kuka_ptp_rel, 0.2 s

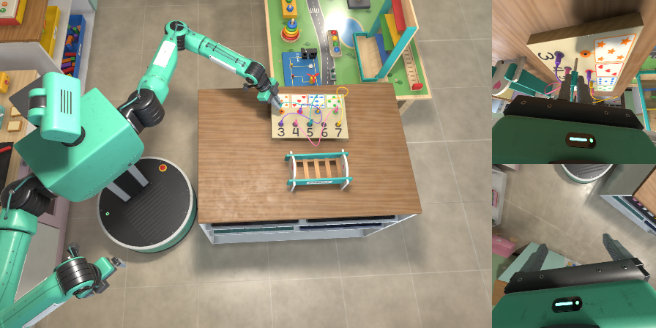R joints 98 46 -64 116 -70 115 -104, 458 -203 386, 0 0 -100, 0 100 0, 110. L joints 105 129 -109 111 74 -50 8, 308 740 127, 56 22 -80, -38 93 0, 13. Torso joints 606. Base. Camera 770 72 1491, -24 25 -94, 69 72 1

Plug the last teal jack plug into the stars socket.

R: PTP_REL {A1 -0.06, A2 0.03, A3 -0.02, A4 -0.02, A5 -0.07, A6 -0.03, A7 -0.08}
L: PTP_REL {A1 4.01, A2 3.35, A3 -4.37, A4 -3.08, A5 4.02, A6 10.59, A7 -11.15}
L: GRIP(0.5)
